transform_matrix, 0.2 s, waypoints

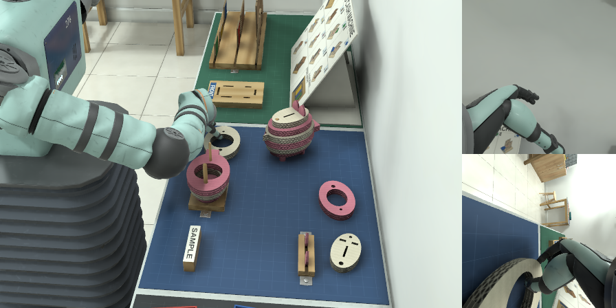R 360 213 22, 47 25 -84, -48 88 0, 16, tips 13 19 105, 13 60 105, 5 37 59. L 459 308 516, 29 -85 -44, -95 -25 -17, 81, tips 13 10 103, 18 -89 104, 3 -89 105. Base. Camera 520 -980 877, -8 79 -61, 100 9 -2
right matrix: -0.742 -0.477 0.471 0.360 -0.404 0.879 0.254 0.213 -0.535 -0.002 -0.845 0.022; gripper: 0.016; thumb: 0.013 0.019 0.105; index: 0.013 0.060 0.105; middle: 0.005 0.037 0.059
left matrix: -0.033 -0.955 0.295 0.459 -0.467 -0.246 -0.849 0.308 0.884 -0.165 -0.438 0.516; gripper: 0.081; thumb: 0.013 0.010 0.103; index: 0.018 -0.089 0.104; middle: 0.003 -0.089 0.105
base: 0.000 0.000 0.000

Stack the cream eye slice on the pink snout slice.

right matrix: -0.742 -0.478 0.471 0.359 -0.404 0.879 0.254 0.210 -0.535 -0.001 -0.845 0.054; gripper: 0.002; thumb: 0.013 0.024 0.104; index: 0.013 0.055 0.104; middle: 0.005 0.037 0.058
left matrix: -0.032 -0.955 0.294 0.459 -0.468 -0.246 -0.849 0.309 0.883 -0.164 -0.439 0.516
